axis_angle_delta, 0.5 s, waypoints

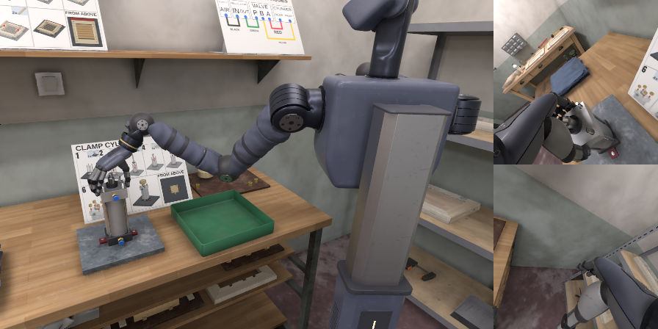R 522 -93 368, 0 0 -100, 100 -7 0, 96, tips 15 -12 123, 21 106 124, 4 106 125, -13 107 122, -28 104 102. L 137 752 211, 1 0 -100, 50 -87 1, 75, tips 15 -5 124, 20 -97 127, 4 -94 126, -13 -94 122, -27 -93 108. Camera -750 363 647, 93 -3 -37, -2 -100 4

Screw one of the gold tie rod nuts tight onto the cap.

right position: 0.0 -0.1 0.0
left position: 0.0 -0.1 7.6; rotation: 0.53 -0.69 0.49 0.1; gripper: 9.6; thumb: 0.1 1.4 0.1; index: 0.1 -0.7 -0.2; middle: 0.0 -0.8 -0.1; ring: 0.0 -0.8 -0.1; little: 0.0 -0.9 -0.4
